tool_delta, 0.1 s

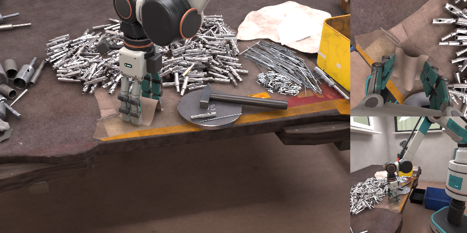R -72 621 896, 0 100 0, 48 0 88, 72. Camera 639, 0 59 81, 100 -1 0

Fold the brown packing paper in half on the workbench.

R500500498500500500498
